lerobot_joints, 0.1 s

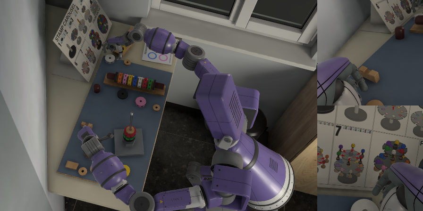R joints 119 51 -73 46 88 -53 18, 723 -441 38, 12 32 -94, 94 -35 0, 39, tips 15 10 115, 15 84 116, 6 43 74, -10 40 66. L joints 117 29 -74 70 93 -58 8, 661 30 33, -19 -28 -94, -82 58 0, 27, tips 16 -18 107, 16 -75 108, 6 -44 74, -10 -40 66. Torso joints 244. Base. Camera 390 740 1539, 2 -54 -84, -97 -21 12
{"right_j1.pos": 119.4, "right_j2.pos": 51.3, "right_j3.pos": -73.4, "right_j4.pos": 45.8, "right_j5.pos": 87.9, "right_j6.pos": -53.4, "right_j7.pos": 18.1, "right_grip.pos": 40, "right_thumb_x.pos": 15.0, "right_thumb_y.pos": 9.7, "right_thumb_z.pos": 114.6, "right_index_x.pos": 15.0, "right_index_y.pos": 83.7, "right_index_z.pos": 115.9, "right_middle_x.pos": 6.3, "right_middle_y.pos": 43.3, "right_middle_z.pos": 74.0, "right_ring_x.pos": -9.8, "right_ring_y.pos": 40.1, "right_ring_z.pos": 65.7, "left_j1.pos": 117.4, "left_j2.pos": 28.5, "left_j3.pos": -74.3, "left_j4.pos": 70.3, "left_j5.pos": 93.0, "left_j6.pos": -58.5, "left_j7.pos": 7.9, "left_grip.pos": 28, "left_thumb_x.pos": 16.2, "left_thumb_y.pos": -18.0, "left_thumb_z.pos": 106.8, "left_index_x.pos": 16.3, "left_index_y.pos": -75.3, "left_index_z.pos": 107.8, "left_middle_x.pos": 6.4, "left_middle_y.pos": -43.9, "left_middle_z.pos": 73.8, "left_ring_x.pos": -9.9, "left_ring_y.pos": -40.1, "left_ring_z.pos": 65.7, "t1.pos": 244.4, "forward.pos": 0.0, "left.pos": 0.0, "turn_left.pos": 0.0}

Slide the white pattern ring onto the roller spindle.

{"right_j1.pos": 120.2, "right_j2.pos": 51.3, "right_j3.pos": -76.4, "right_j4.pos": 46.1, "right_j5.pos": 89.5, "right_j6.pos": -51.9, "right_j7.pos": 18.7, "right_grip.pos": 40, "right_thumb_x.pos": 14.9, "right_thumb_y.pos": 9.7, "right_thumb_z.pos": 114.6, "right_index_x.pos": 15.0, "right_index_y.pos": 83.3, "right_index_z.pos": 116.1, "right_middle_x.pos": 6.3, "right_middle_y.pos": 43.4, "right_middle_z.pos": 73.5, "right_ring_x.pos": -9.8, "right_ring_y.pos": 40.1, "right_ring_z.pos": 65.8, "left_j1.pos": 117.4, "left_j2.pos": 28.5, "left_j3.pos": -74.2, "left_j4.pos": 70.3, "left_j5.pos": 93.0, "left_j6.pos": -58.5, "left_j7.pos": 7.9, "left_grip.pos": 28, "left_thumb_x.pos": 15.8, "left_thumb_y.pos": -18.0, "left_thumb_z.pos": 107.3, "left_index_x.pos": 16.3, "left_index_y.pos": -74.6, "left_index_z.pos": 107.6, "left_middle_x.pos": 6.5, "left_middle_y.pos": -44.0, "left_middle_z.pos": 73.6, "left_ring_x.pos": -9.9, "left_ring_y.pos": -40.2, "left_ring_z.pos": 65.4, "t1.pos": 243.9, "forward.pos": -0.2, "left.pos": 0.2, "turn_left.pos": 0.0}
